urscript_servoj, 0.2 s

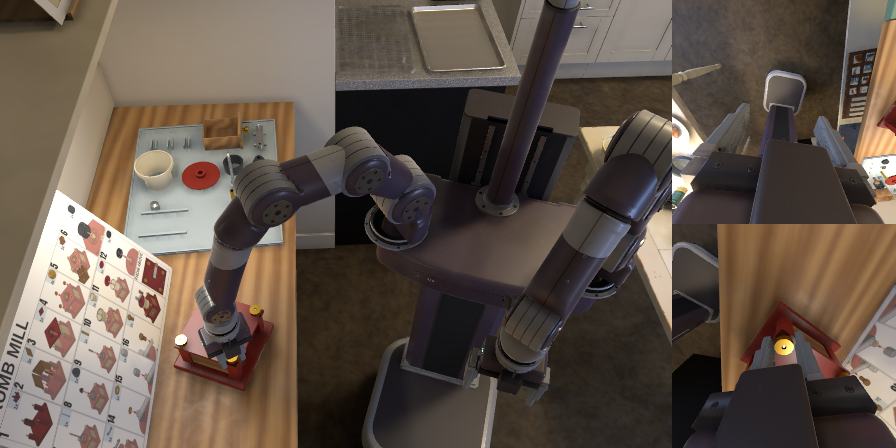R joints 46 40 37 83 1 20 -92, 335 -472 111, 1 0 -100, 70 -71 0, 31. L joints -25 7 16 117 0 40 25, 346 56 336, 0 0 -100, 0 -100 0, 94. Torso joints 880. Base. Camera 819 -92 1292, -60 -18 -78, -29 96 0
servoj([0.8036, 0.6989, 0.6427, 1.4435, 0.0208, 0.3502, -1.6015]) # right
rq_move(170) # right
servoj([-0.4317, 0.1174, 0.2774, 2.0421, 0.0017, 0.7042, 0.4300]) # left
rq_move(0) # left
set_torso([0.880])
set_base([0.000, 0.000, 0.0000])

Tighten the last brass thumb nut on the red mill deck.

servoj([0.8002, 0.6957, 0.6480, 1.4442, 0.0039, 0.3471, -2.0592]) # right
